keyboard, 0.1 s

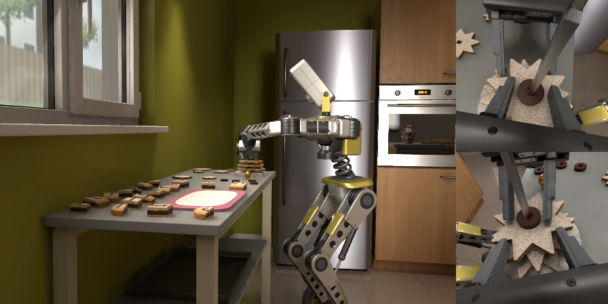R 117 166 2408, 12 53 -84, -99 0 -15, 66. L 123 154 2363, 10 64 76, 99 0 -14, 47. Base. Camera 1072, 0 5 100, 100 -1 0

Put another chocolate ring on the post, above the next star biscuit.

R> a1 r2 w4 L> a1 r2 s4
